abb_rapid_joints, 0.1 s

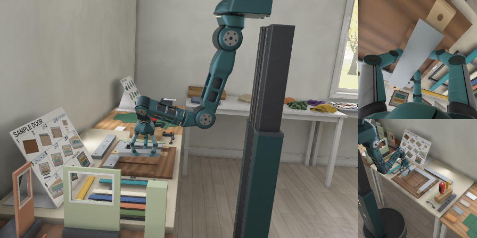R joints -9 6 101 -42 -108 -95, 404 -16 886, -2 0 -100, -2 100 1, 60, tips 0 -44 153, 31 18 152, -31 18 152. Torso joints 778. Base. Camera 240 1309 1379, 1 -97 -24, -100 -3 7
MoveAbsJ [-9.2,5.9,100.5,-41.7,-108.3,-95.5], vmax, fine, tool0;
g_MoveTo 60.3;
Set_thumb [0.0,-43.8,152.7];
Set_index [30.9,17.8,151.7];
Set_middle [-31.1,18.0,151.8];
Set_torso [778.0];
Set_base [0.0,0.0,0.0];

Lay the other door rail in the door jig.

MoveAbsJ [-16.0,3.9,98.2,-39.3,-111.0,-86.3], vmax, fine, tool0;
g_MoveTo 45.4;
Set_thumb [0.0,-31.7,150.5];
Set_index [23.2,13.6,149.7];
Set_middle [-24.0,13.5,149.7];
Set_base [0.2,0.0,0.0];
